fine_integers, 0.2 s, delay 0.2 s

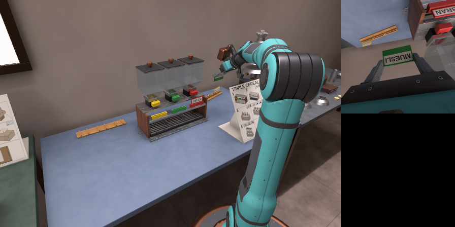R 533 -492 275, 71 -12 -69, 16 99 0, 79. Base. Camera -47 526 668, 60 -62 -50, -72 -69 -1
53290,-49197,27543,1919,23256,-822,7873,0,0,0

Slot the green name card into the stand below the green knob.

45809,-42422,26651,2807,23275,-1168,6880,-9,-9,1
